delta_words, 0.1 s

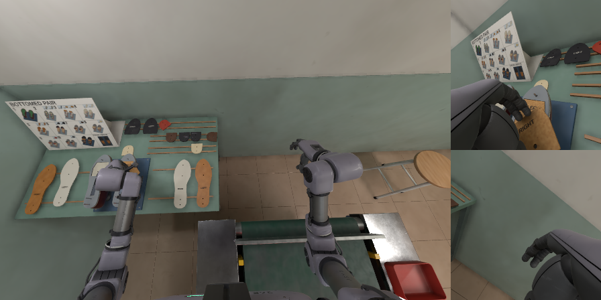R 299 595 223, -1 100 0, -4 0 100, 71, tips 15 4 125, 24 89 125, 5 89 125, -11 40 66, -27 38 59. L -459 697 186, 0 100 1, 77 1 -63, 52, tips 14 -14 124, 24 -80 125, 5 -82 125, -12 -43 57, -28 -40 51. Base. Camera 1652, 0 92 39, 100 0 0

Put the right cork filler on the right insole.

R right 0 tipaway 0t500500500i500500500m500500500r500500500l500500500 L left 61 down 1 away 10 cw 17 close 15t502484497i500507499m500508498r500500500l500500501 B500500500
